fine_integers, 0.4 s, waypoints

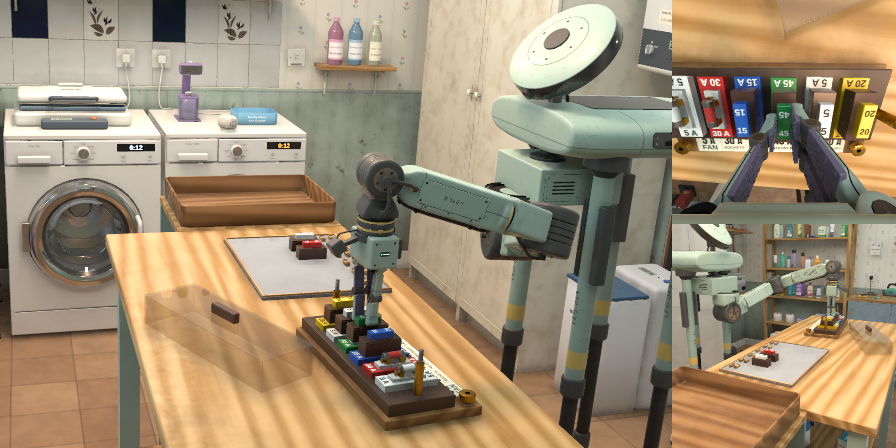R 677 341 107, 1 1 -100, 11 -99 0, 15. Base. Camera 1213 1740 708, -30 -91 -28, -95 30 6
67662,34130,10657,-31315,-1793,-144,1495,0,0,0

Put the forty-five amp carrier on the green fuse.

67662,34130,8857,-31377,-1635,-30,814,-4,71,-1
